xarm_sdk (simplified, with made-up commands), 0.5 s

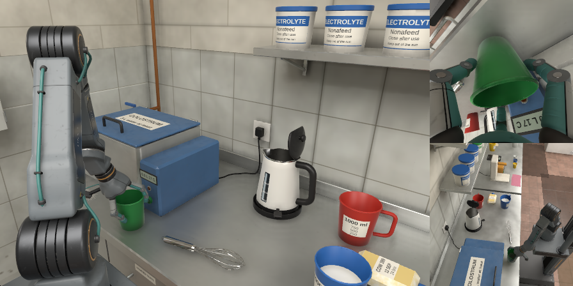R 381 256 78, 42 -5 -91, 83 41 36, 88, tips 0 -55 146, 44 25 146, -43 25 146. Camera -118 -526 659, 71 60 -37, 64 -77 0
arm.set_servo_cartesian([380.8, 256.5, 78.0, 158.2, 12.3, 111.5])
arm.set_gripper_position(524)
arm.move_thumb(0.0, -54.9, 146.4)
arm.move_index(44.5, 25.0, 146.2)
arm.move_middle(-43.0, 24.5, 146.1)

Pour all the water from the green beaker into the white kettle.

arm.set_servo_cartesian([373.6, 208.1, 157.6, 159.5, 10.0, 106.2])
arm.set_gripper_position(436)
arm.move_thumb(0.0, -43.0, 145.6)
arm.move_index(28.0, 15.7, 143.9)
arm.move_middle(-27.9, 16.2, 144.0)
